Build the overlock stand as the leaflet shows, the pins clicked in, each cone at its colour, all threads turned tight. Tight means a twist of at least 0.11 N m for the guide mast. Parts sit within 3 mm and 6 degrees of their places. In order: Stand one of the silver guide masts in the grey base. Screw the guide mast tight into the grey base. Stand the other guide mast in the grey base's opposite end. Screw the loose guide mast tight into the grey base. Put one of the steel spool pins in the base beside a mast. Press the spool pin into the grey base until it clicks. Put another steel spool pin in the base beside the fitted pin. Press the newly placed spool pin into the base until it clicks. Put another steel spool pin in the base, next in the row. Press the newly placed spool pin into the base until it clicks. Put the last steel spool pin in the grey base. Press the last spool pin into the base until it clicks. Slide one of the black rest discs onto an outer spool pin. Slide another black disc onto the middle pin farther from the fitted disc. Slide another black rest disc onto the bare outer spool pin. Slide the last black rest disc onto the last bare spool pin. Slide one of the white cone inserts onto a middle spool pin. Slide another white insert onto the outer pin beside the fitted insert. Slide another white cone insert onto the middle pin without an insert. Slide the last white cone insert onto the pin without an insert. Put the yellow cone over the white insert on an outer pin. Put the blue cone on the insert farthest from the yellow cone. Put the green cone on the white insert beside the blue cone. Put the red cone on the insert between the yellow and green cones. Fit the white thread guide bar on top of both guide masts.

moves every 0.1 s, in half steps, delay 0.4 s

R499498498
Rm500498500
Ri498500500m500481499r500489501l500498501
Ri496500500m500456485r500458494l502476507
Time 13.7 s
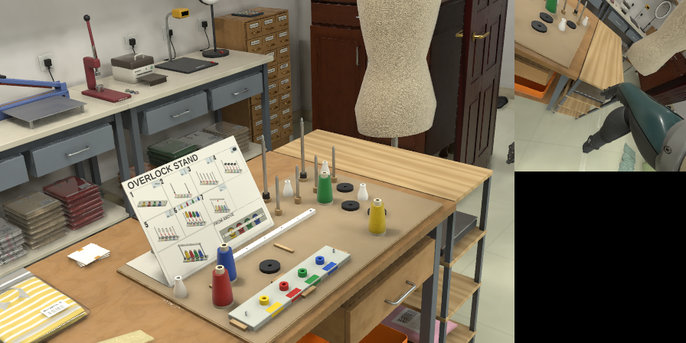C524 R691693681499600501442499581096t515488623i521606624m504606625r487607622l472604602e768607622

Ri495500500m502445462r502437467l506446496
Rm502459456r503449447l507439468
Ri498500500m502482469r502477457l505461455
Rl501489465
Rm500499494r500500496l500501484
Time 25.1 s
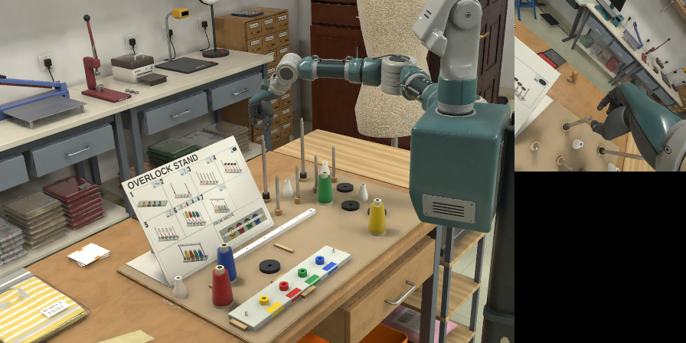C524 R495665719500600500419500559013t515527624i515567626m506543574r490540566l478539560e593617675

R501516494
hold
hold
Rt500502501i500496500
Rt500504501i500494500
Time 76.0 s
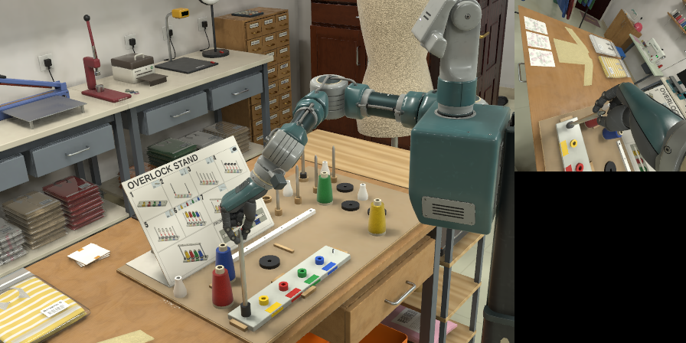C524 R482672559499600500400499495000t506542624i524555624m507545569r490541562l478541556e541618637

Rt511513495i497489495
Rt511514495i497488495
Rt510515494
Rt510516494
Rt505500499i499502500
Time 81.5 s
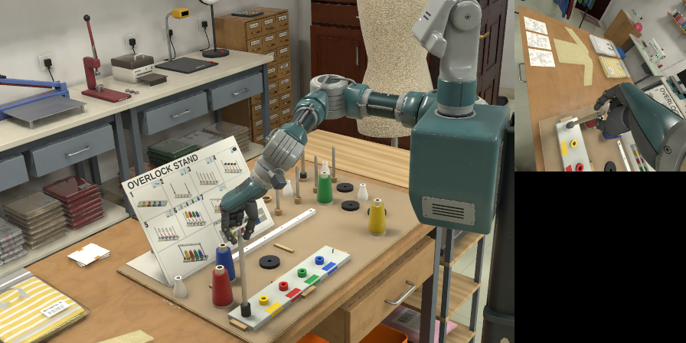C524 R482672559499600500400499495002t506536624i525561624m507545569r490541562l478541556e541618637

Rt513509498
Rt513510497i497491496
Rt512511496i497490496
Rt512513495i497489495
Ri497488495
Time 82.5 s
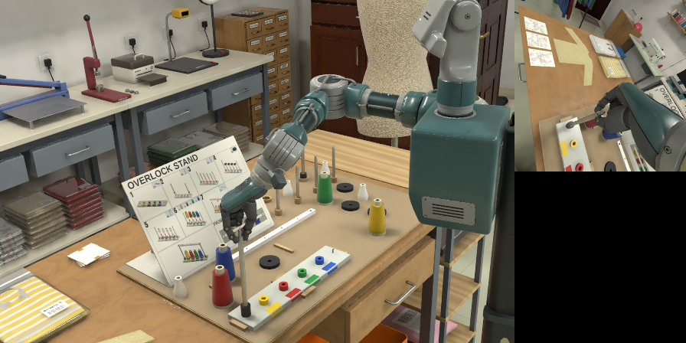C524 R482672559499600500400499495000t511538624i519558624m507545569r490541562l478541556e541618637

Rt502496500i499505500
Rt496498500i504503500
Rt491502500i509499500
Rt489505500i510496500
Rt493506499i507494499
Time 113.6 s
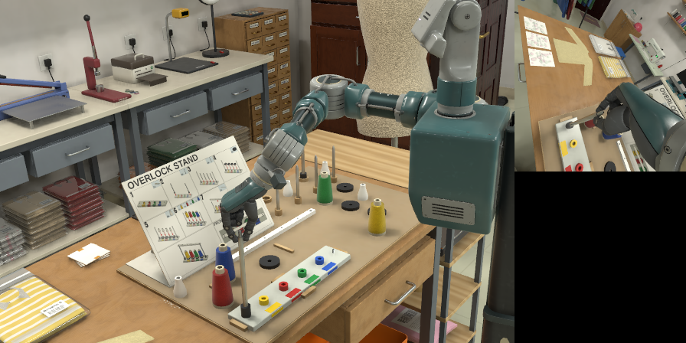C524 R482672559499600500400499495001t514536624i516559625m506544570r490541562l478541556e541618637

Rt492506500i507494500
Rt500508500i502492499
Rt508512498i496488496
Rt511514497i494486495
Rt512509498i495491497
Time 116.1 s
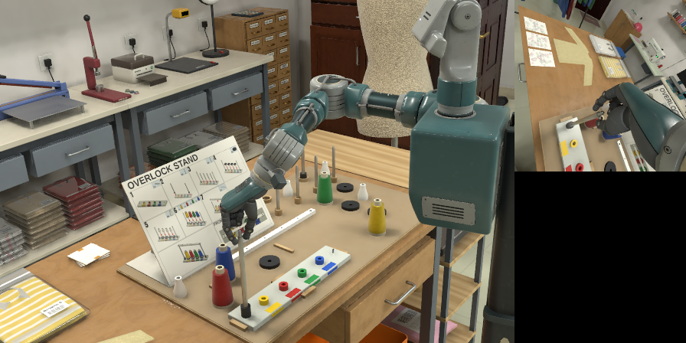C524 R482672559499600500400499495001t504536624i526558625m506544570r490541562l478541556e541618637

Rt512509497
Ri497490495
Rt511512496i497489495
Rt511513495
Rt511514494i498487494
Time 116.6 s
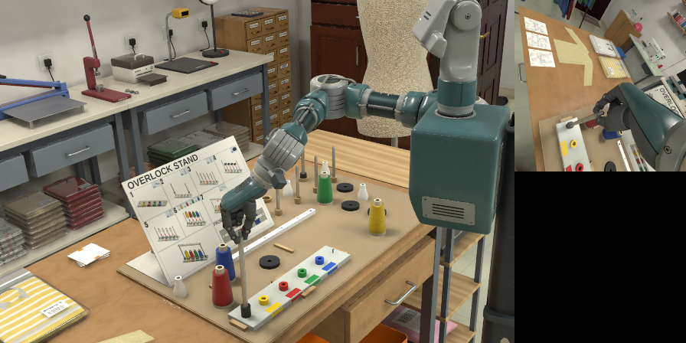C524 R482672559499600500400499495000t508539624i522555625m506544570r490541562l478541556e541618637

Rt511515494
hold
Rt505500500i500501500
Rt504498499i500503500
Rt503496500i499505500
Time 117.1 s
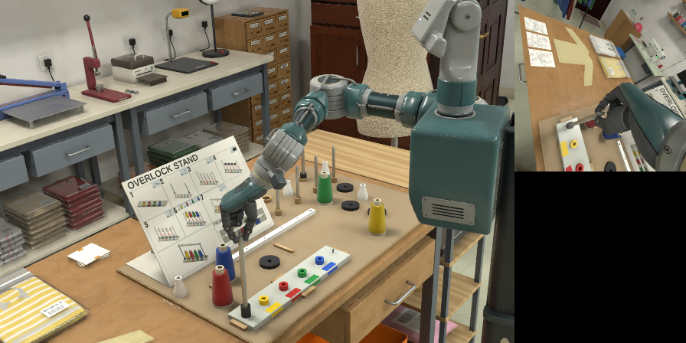C524 R482672559499600500400499495000t511537624i517557625m506544570r490541562l478541556e541618637

Rt500497500i500503500
Rt494498500i504501500
Rt490502500i509498500
Rt489505500i510496500
Rt493506500i506494500
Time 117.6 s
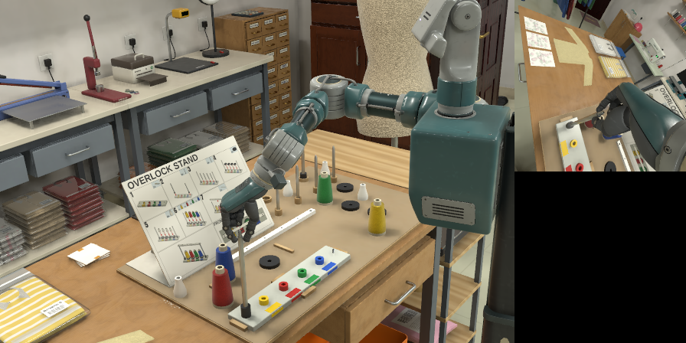C524 R482672559499600500400499495004t516534624i516561625m506544570r490541562l478541556e541618637

Rt501509499i500492498
Rt509512498i496487497
Rt512514497i495486495
Rt513508498i496491497
Ri496491496
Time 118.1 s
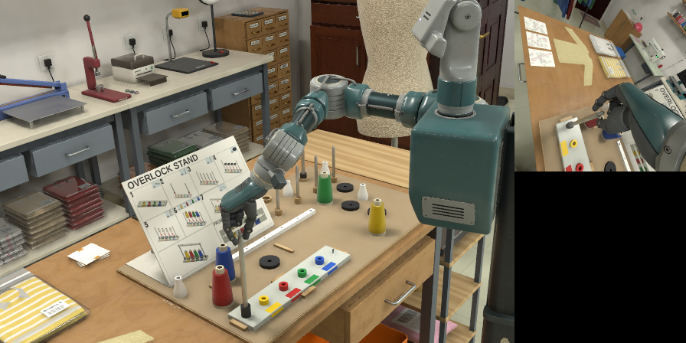C524 R482672559499600500400499495000t504538624i526557625m506544570r490541562l478541556e541618637

Rt512509497
Rt512511496i497489495
Rt511513495i497488495
Ri497488494
Rt511515494i498487494
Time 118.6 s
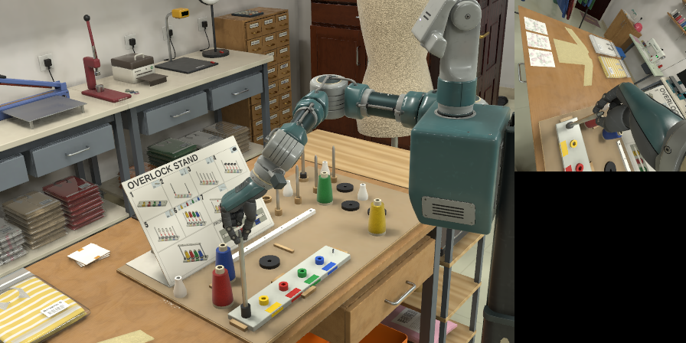C524 R482672559499600500400499495000t508539624i522555625m506544570r490541562l478541556e541618637

hold
hold
Rt505499500i498502500
Rt505496500i498505500
Rt503495500i498505500
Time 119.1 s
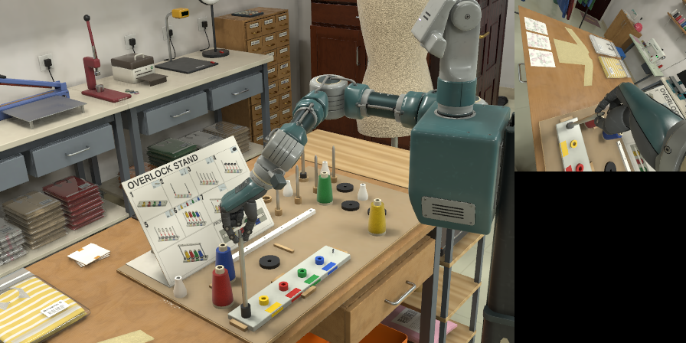C524 R482672559499600500400499495000t511537624i518557625m506544570r490541562l478541556e541618637

Rt498497500i503503500
Rt492500500i507500500
Rt489504500i510496500
Rt490506500i508495500
Rt498508499i503493499
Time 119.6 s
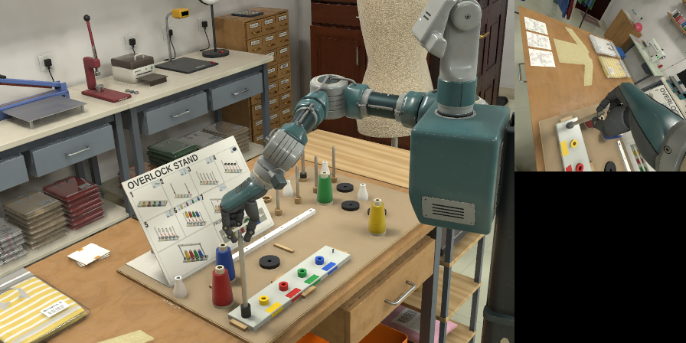C524 R482672559499600500400499495005t516533624i516562625m506544570r490541562l478541556e541618637

Rt506511498i497489497
Rt511514497i494486495
Rt512509499i495490497
Rt512508498
Rt512509497i497491496
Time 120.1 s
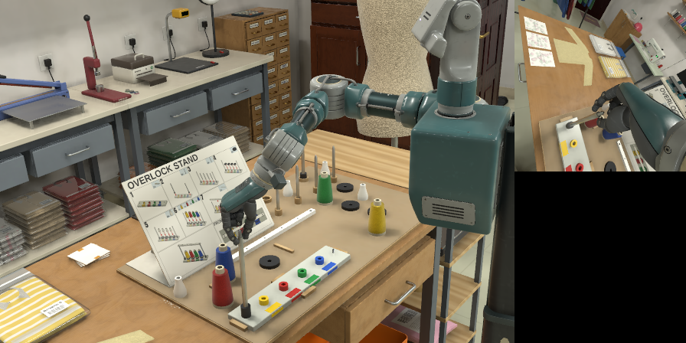C524 R482672559499600500400499495000t505539624i526556625m506544570r490541562l478541556e541618637

Rt512511496i497490495
Rt512512496i497489495
Rt512513495i498488495
Rt512514495
Rt512515494i500486494
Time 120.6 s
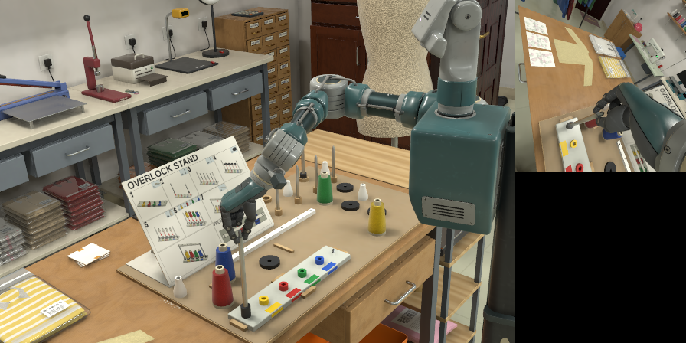C524 R482672559499600500400499495000t508539624i521555625m506544570r490541562l478541556e541618637

Rt510516494
Rt504500500i498501500
Rt503497500i499503500
Rt503495500i499505500
Rt499497499i501503499
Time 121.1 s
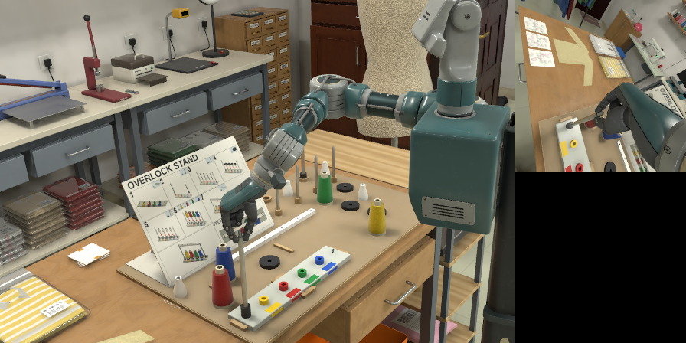C524 R482672559499600500400499495000t513537624i517557625m506544570r490541562l478541556e541618637

Rt494499500i506501500
Rt489503500i509498500
Rt489505500i509495500
Rt495507500i505494500
Rt503509499i499491498
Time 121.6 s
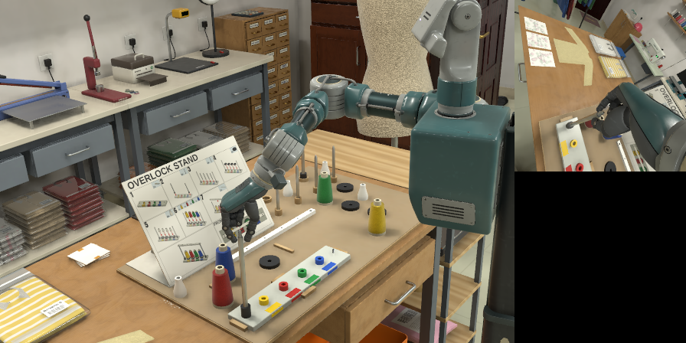C524 R482672559499600500400499495005t515533624i517562625m506544570r490541562l478541556e541618637

Rt510513497i495487496
Rt512513497i495486495
Rt512508498i496491497
Rt512509498
Rt512510497i496490496
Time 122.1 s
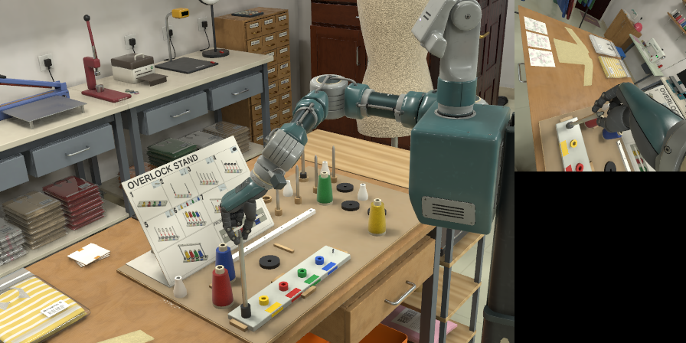C524 R482672559499600500400499495000t506540624i525554625m506544570r490541562l478541556e541618637

Rt512512496i497489495
Rt512513495
Rt512514494i498488494
Rt511515494i498487494
hold
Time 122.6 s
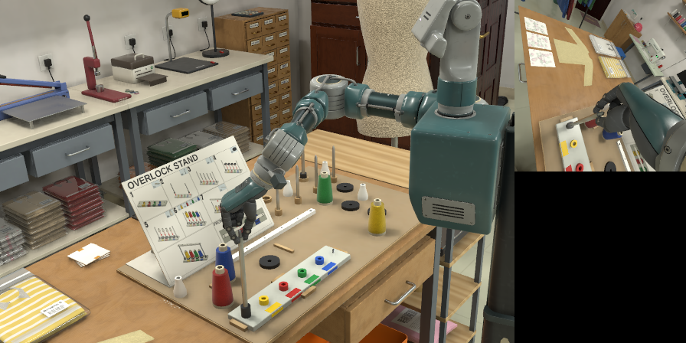C524 R482672559499600500400499495000t508539624i521555625m506544570r490541562l478541556e541618637

hold
Rt504512496i500489496
Rt503502499i499499499
Rt503495500i498505500
Ri499505500
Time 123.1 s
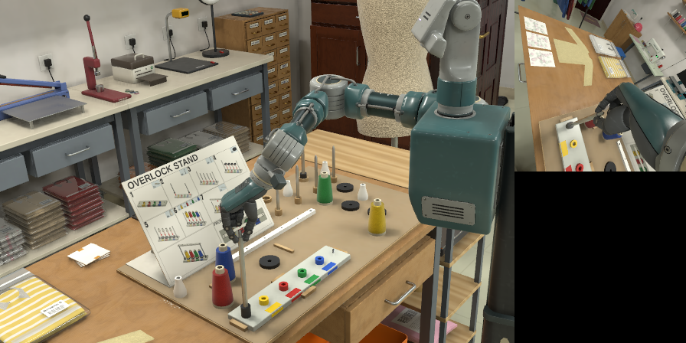C524 R482672559499600500400499495000t513537624i517557625m506544570r490541562l478541556e541618637

hold
Rt500499500i500502500
hold
hold
Ri500500501m500500502r500500501l500500501
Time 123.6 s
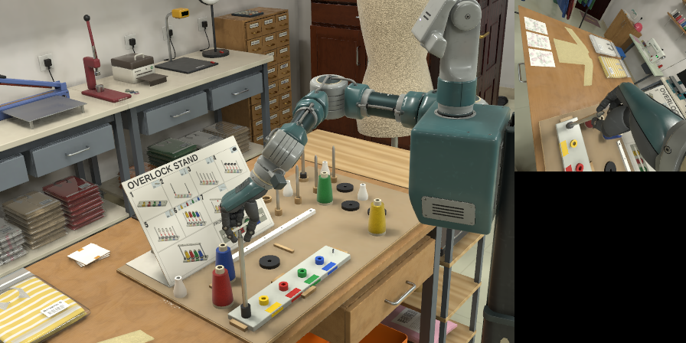C524 R482672559499600500400499495005t516533624i515562625m506544570r490541562l478541556e541618637

Rt499499500r500500502l500500502
Ri500499500m500500502
Rt499504500i500495499m500499503r500499504l501498503
Ri500494499r500499503
hold
Rt500504500i500501500
Rt500503499i500497499
Rt501508497i502492497m500500498r500500498l500501498
Rt501512495i502486495m500500497r500500497l501500497
Rt501512496i502486495m500500497l501500497
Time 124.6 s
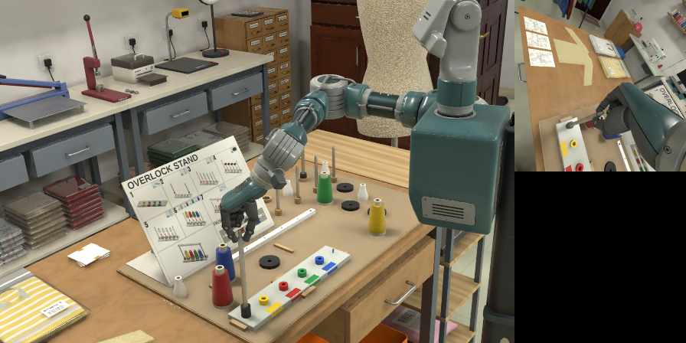C524 R482672559499600500400499495001t515535625i516560625m506543574r490540566l479539560e541618637

Rm500500497r500500497l501500497
Rm500500497r500500497
Rm500500497r500500497l500500498
Rm500500497r500500497l500500498
hold
Rt502512496m500500497r500501497l500501498
hold
Rm500500497l500501498
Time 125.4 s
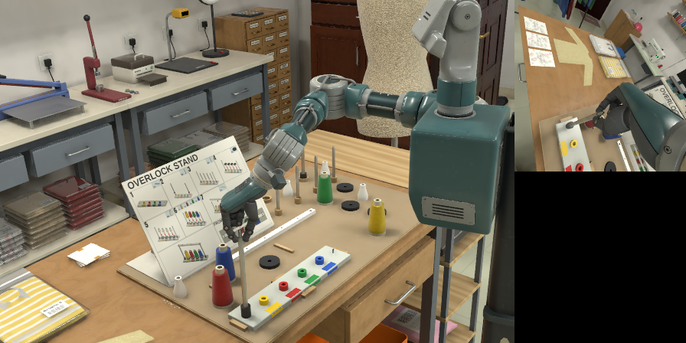C524 R482672559499600500400499495000t515536624i516558625m507544568r490540560l479539554e541618637

Rr499501499
hold
Rm500501498r499501499l500501499
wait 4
Rt501509497i501492497m500500501r500500501l500500501
Rt500497500i500503500m500500502r500499502
Rt499495500i501505500m500500503r500499503l500499502
Rt495497500i504503500l501499502
Rt492500500i508499500m500500502r500500502
Rt490504500i510496500m500499502r500500502l501500502
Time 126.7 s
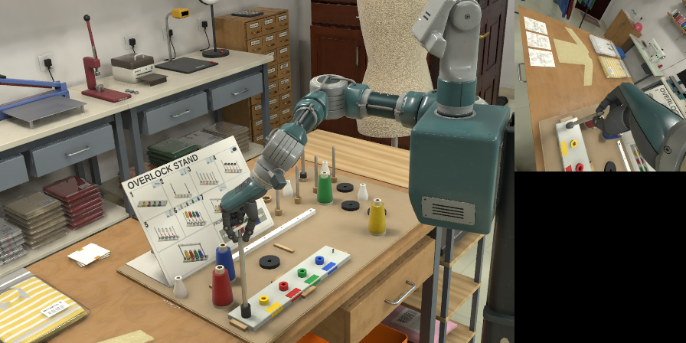C524 R482672559499600500400499495000t515536624i516558625m507545563r490542557l478541551e541618637

Rt493506500i507494500
Rt500508500i501493499m500500502
Rt508512498i496488497r500500501
Rt512514497i494486495
Rt512508498i495491497l500500501
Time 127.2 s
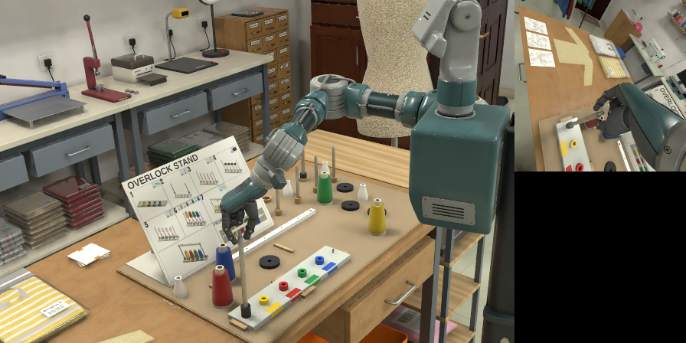C524 R482672559499600500400499495003t507534624i524560625m507545566r490541560l478540554e541618637

Rt512508498m500500501r500500501
Rt512509497i497491496
Rt512511496
Rt511513495i497489495
hold
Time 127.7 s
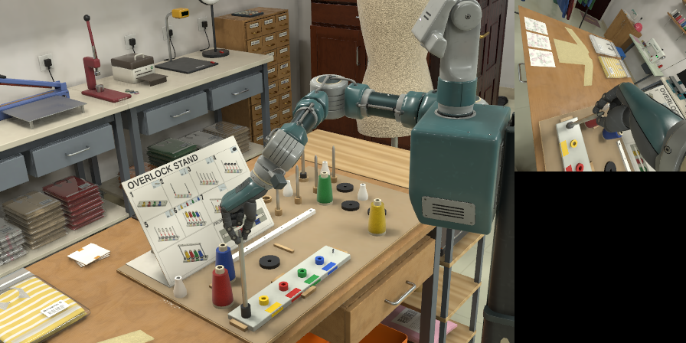C524 R482672559499600500400499495000t507540624i523554625m507545568r490541561l478540555e541618637

Rt510515494i497487494
hold
hold
Rt502500500i500501500
Rt502496500i500504500
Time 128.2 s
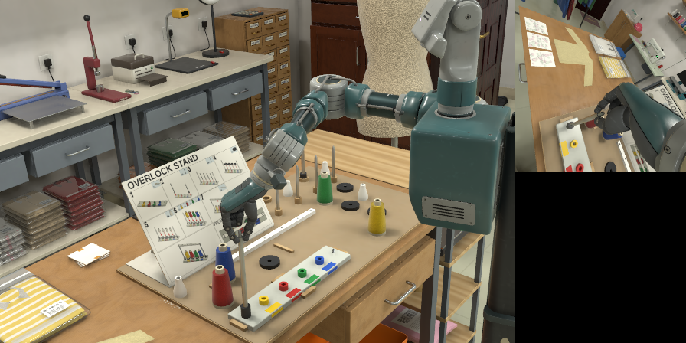C524 R482672559499600500400499495000t511537624i518556625m507545569r490541562l478540556e541618637

Rt501496500i499505500
Rt498497499i502503499
Rt492500500i506500500
Rt489503500i510497500
Rt490505500i509495500
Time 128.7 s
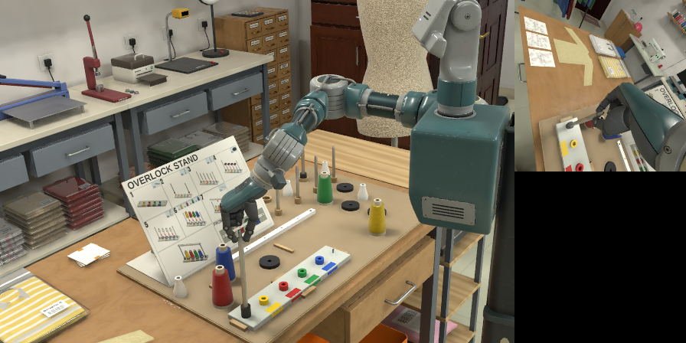C524 R482672559499600500400499495003t516534624i516560625m507545569r490541562l478540556e541618637

Rt497507499i504494499
Rt505511499i498490498
Rt511514497i495487496
Rt513509499i495490497
Rt512508498
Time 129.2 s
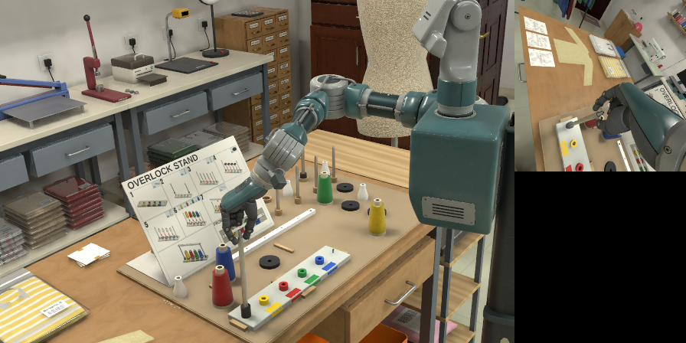C524 R482672559499600500400499495001t504536624i526558625m507545569r490541562l478540556e541618637

hold
Rt511510496i497490495
Rt512511496i497489495
Rt512513495
Ri497488495
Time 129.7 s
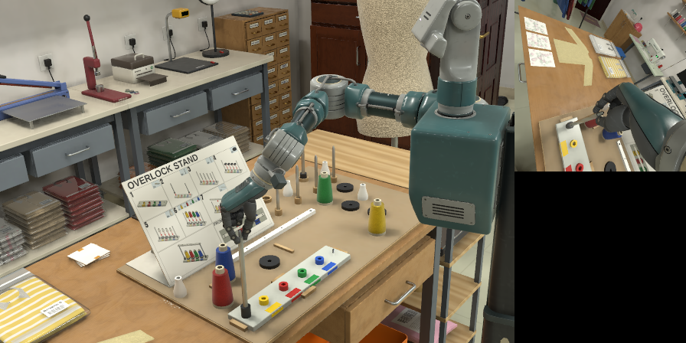C524 R482672559499600500400499495000t508540624i523555625m507545569r490541562l478540556e541618637

Rt512514495
hold
Rt508499500i499502500
Rt508496500i499504500
Rt507494500i499506500
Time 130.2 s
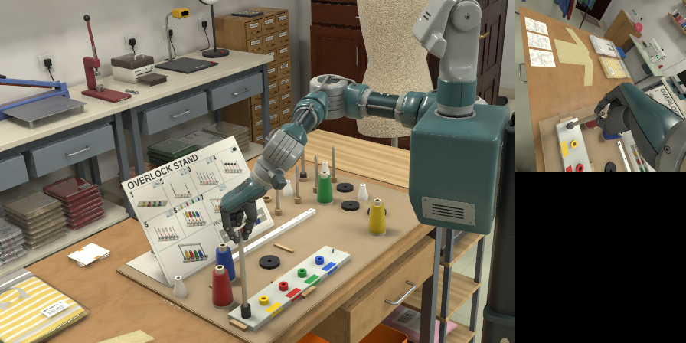C524 R482672559499600500400499495000t508538624i518556625m507545569r490541562l478540556e541618637

Rt502496500i501504500
Rt495498500i505501500
Rt491502500i509498500
Rt489505500i510495500
Rt493507500i506494500
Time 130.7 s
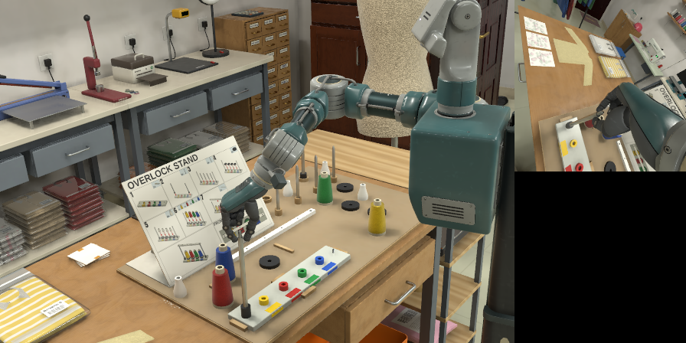C524 R482672559499600500400499495005t515533624i515561625m507545569r490541562l478540556e541618637

Rt501509499i500492498
Rt509513498i495488496
Rt512514497i494486495
Rt512508499i496491497
Rt512508498
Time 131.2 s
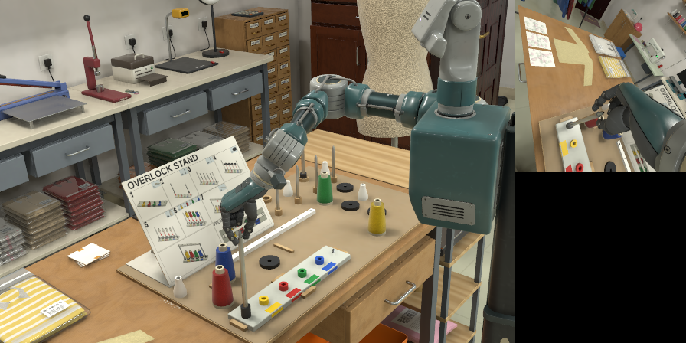C524 R482672559499600500400499495000t504537624i527557625m507545569r490541562l478540556e541618637

Rt512509497i497491496
Rt512510496i497490495
Rt513511496i497489495
Rt513512495
Rt514513495i498489495
Ri499488495
Rt514514495
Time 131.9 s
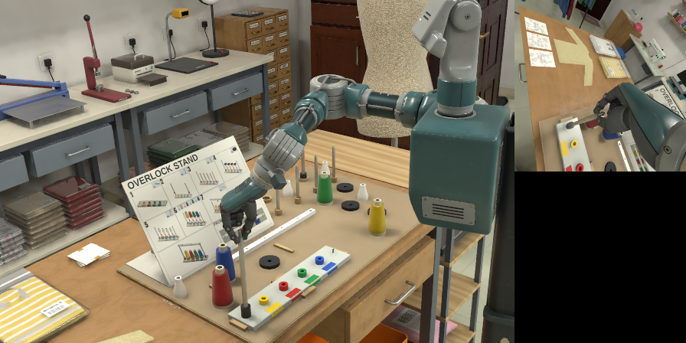C524 R482672559499600500400499495000t506540623i521555624m507545569r490541562l478540556e541618637

Rt511511497i500491496
Rt510502499i498500499
Rt511494501i497508500
Rt511494501
hold
Rt500498500
